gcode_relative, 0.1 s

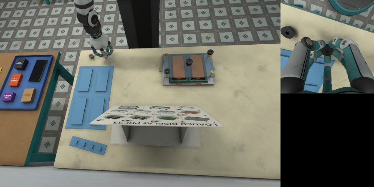R 374 -181 41, 0 0 -100, 62 79 -1, 24, tips 0 -20 147, 18 -6 146, 11 16 146, -11 17 147, -18 -6 147. Base. Camera 930 109 739, -39 -10 -92, -3 99 -10

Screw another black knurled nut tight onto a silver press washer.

G91 G1 X5.5 Y19.2 Z5.6 A0.1 B0.4 C3.9 S8.8
